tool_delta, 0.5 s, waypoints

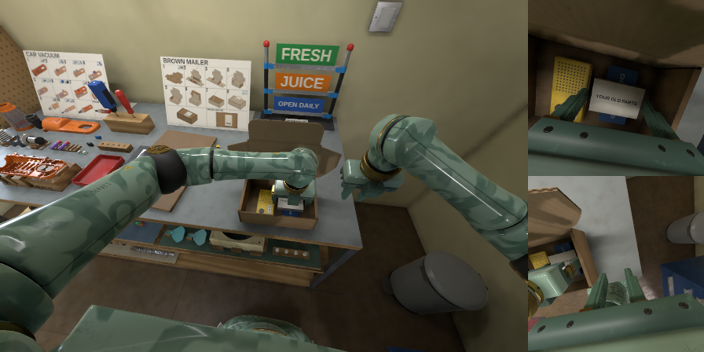R 235 405 272, 2 99 13, 99 0 -14, 30. L 88 519 324, 2 99 16, 99 0 -11, 95. Base. Head 8 50. Camera 1336, 0 77 64, 100 0 0

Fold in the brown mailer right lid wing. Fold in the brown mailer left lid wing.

R504500484500500498510 L502500477500500500500 B500500500
